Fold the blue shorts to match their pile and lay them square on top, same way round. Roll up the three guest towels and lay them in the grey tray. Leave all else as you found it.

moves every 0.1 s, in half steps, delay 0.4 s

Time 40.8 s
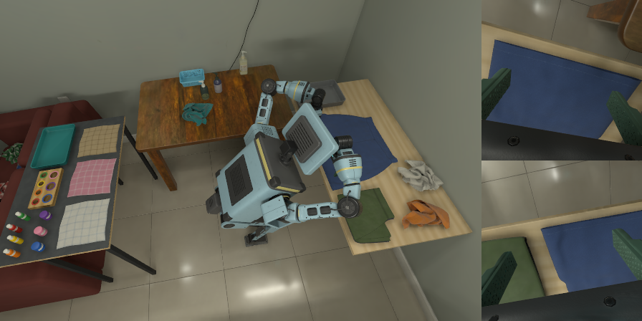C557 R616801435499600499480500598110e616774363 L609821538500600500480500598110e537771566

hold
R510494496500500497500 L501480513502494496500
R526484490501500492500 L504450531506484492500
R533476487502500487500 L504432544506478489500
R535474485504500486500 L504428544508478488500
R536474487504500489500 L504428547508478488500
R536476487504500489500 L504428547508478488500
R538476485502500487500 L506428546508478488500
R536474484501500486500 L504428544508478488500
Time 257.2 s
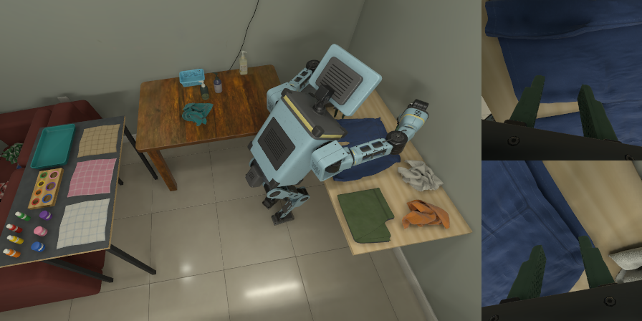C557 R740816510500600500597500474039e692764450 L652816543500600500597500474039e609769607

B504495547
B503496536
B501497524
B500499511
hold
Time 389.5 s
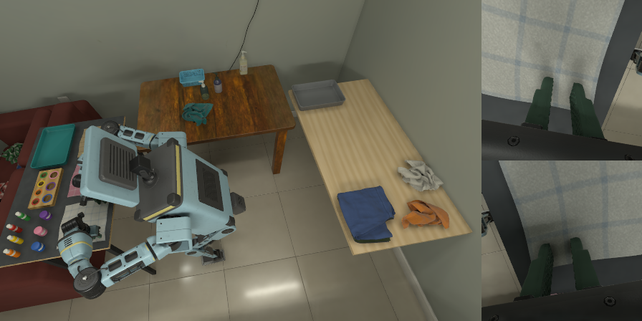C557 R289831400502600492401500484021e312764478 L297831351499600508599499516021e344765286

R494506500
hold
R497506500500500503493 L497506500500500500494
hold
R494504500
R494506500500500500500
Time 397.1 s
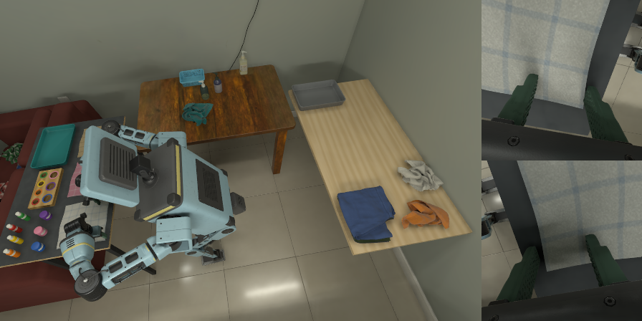C557 R293831400502600491401501484054e312764479 L301831350499600508599499516054e345766283

R494508500
R494508500501500501494 L497508500501500501495
hold
R494506500
hold
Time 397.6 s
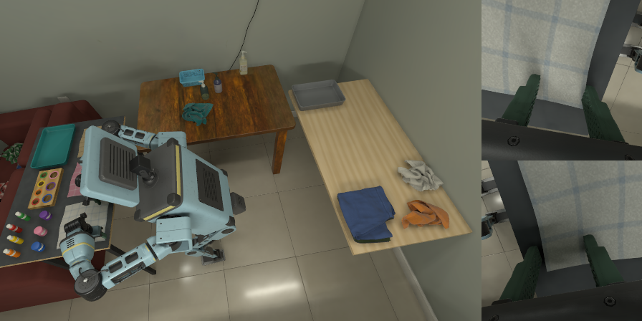C557 R293831400503599490401501484050e312765479 L301831350499600507599499516049e345766284

R497508500499500501496 L497508500500500500495
hold
R494508500 L497508500
hold
R494506500500500503495 L497508500500500500495
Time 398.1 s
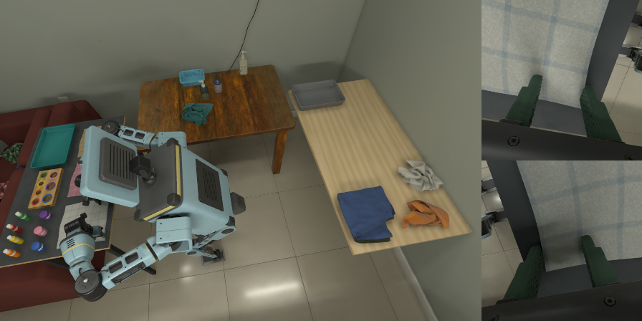C557 R293831400503600491401501484042e312764479 L301831350499600508599499516041e345766283

hold
hold
R494508500
R494508500499502501494 L497510500501500501495
L497508500
R492506499
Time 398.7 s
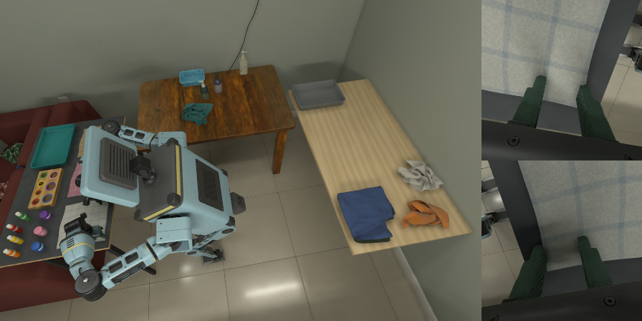C557 R293831400502600491401501484037e312764479 L301831350499600507599499516036e345766284

L496508498500500500500
R494506500500500503494 L496508498500500500495
R494508500
hold
hold
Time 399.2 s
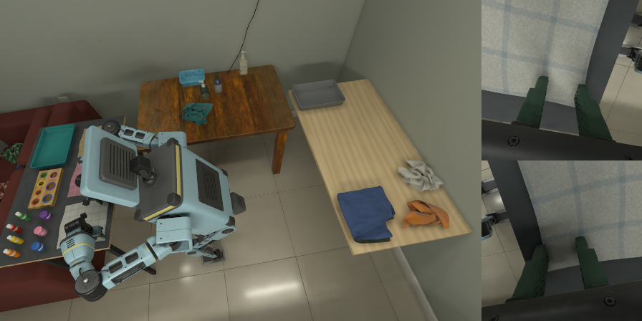C557 R293831400502599490401501485032e312765479 L301831350499600508599499516032e345766283

R494506500500500500495 L497510500500500500494
hold
L497508500
R494508500
R494508500500500503496 L497508500500500500495
hold
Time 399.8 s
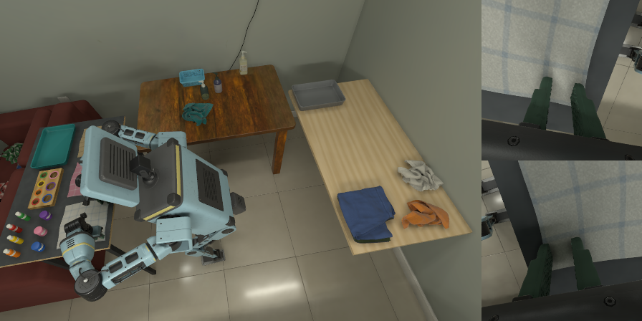C557 R293831400503600491401501485022e312765479 L301831350499600508599499516023e345766284

R494506500
hold
R494506500500500500494 L497508500501500501495
hold
R494508500 L496508498
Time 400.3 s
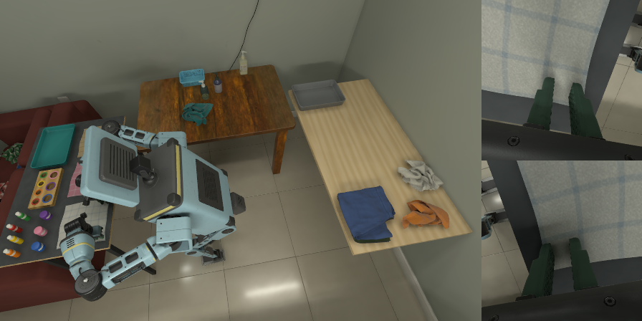C557 R293831400502600491401500485019e312764479 L301831350499600507599499516019e345766284

L496508498500500500500
R494508500499500501496 L496508498500500500495
hold
hold
hold
R493506498
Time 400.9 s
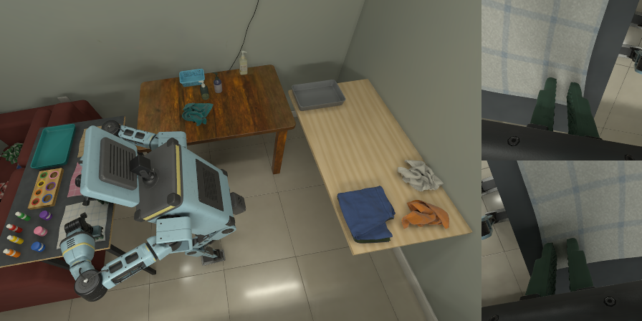C557 R293831400502600491401501485014e312765479 L301831350499600508599500516014e345766283

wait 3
R493488504497498503522 L494490500504500502523
R490470509494498502538 L494472500507500502539
R494458511493500501500 L497458500510500505500
R498458507489500499526 L501456501512500505533
R497458505485500498500 L500456500517500504500
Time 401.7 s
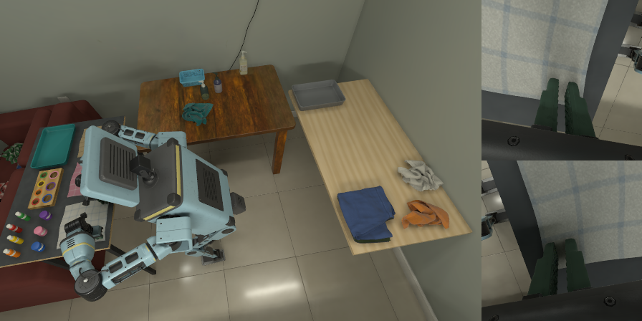C557 R293831400502600490401501484010e312765479 L301831350499600508599499515009e345766283

R495460507482500497509e515492535 L499458499518500503514e523494475
R497460505480498499500 L498458494520500501500e526496472
R498458504479500497510 L499458493521500503510e526500472
R498458504478500496500 L499460493521500503500e527502473
R497456505478500496511 L499458493522500504510
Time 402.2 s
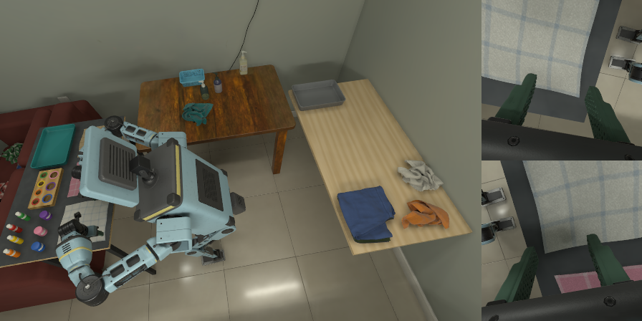C557 R291820402503598480401500484063e315763486 L300820350496598520599501516063e349764279

R498458504478500496500 L498458491524500503500
R497454503476500497511 L496454493525500504512
R497456503475498496500 L498456494525500504500
R494454502475500496500 L497454497525500504500
R494452502476506497500 L492454499524494506500
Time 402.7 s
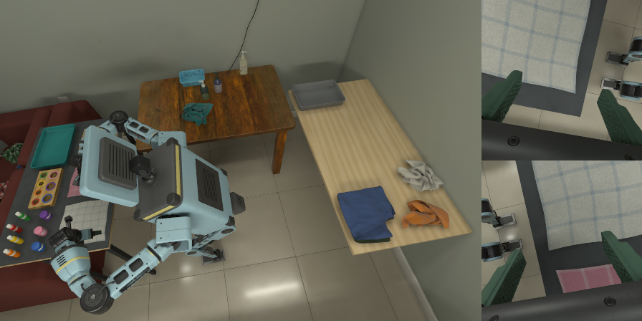C557 R291808404506592460401499484087e319763495 L300808348493592540599501516087e356764272

R491452502477510501504 L490454501522488507503
R490452501477514501500e518496524 L489452502521484508500
R487450501477514501500 L486450502521484508500e521494487
R484448500477514501500 L484450500521484508500
R483450499477514501503 L482450500521482508503
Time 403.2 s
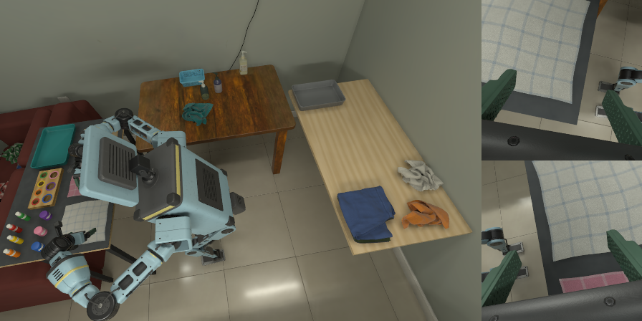C557 R289795404507580440401498487102e323765503 L298795347487579559598502519102e362767266

R483452499477514501500 L482452500521482508500
R482450500476514500500 L480452499522482510500
R482450500476516500500 L480452499522482510500
R480450499477516501503 L480454499521484508504
R482452500477514501500 L482454497522484510500
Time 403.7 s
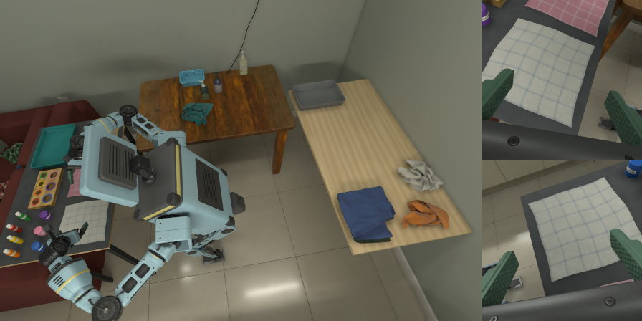C557 R285781404496565424400496501105e328765509 L294781347470565570593504536105e368766262

R483458502477514501500 L482458497521484508500
R490474501486508502500 L489476499512490505500e500508497
Re501500501 Le493526501
Re500496500 L500500500e486538505
Le481542509
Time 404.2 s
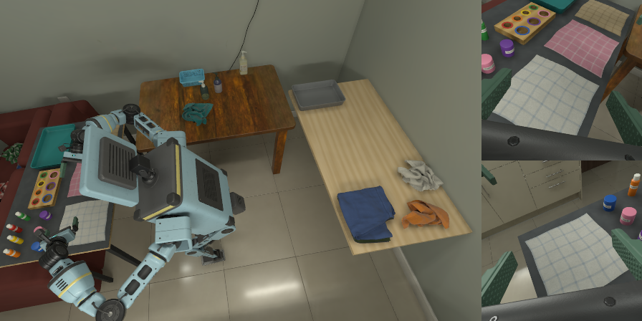C557 R280767404483545412402497518108e331766513 L288767347452545575585503553109e372767260

Le484540509
Le481542512
Le481544514
L499502501e481546517
Le479540519
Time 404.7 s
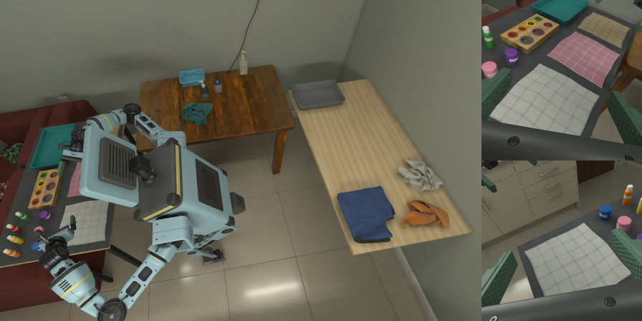C557 R279766404482543411402497519108e331766513 L288766347451543576584502554109e369774261

Le477546523
Le476546527
Le475544530
Le475546532
Le474544537
